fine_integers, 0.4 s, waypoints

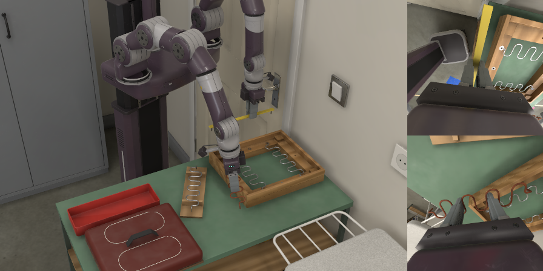R 536 -177 95, 10 10 -99, -73 68 0, 53. L 341 146 124, 1 0 -100, 94 -33 1, 13. Base. Camera 1394 -1227 1257, -56 59 -58, 72 69 1
53569,-17681,9471,-11949,27593,822,5348,34107,14587,12389,25559,18141,130,1301,0,0,0

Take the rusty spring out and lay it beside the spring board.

54656,-25203,7368,-9917,27901,1078,4398,34099,14514,12416,25558,18138,120,0,-2,-3,1
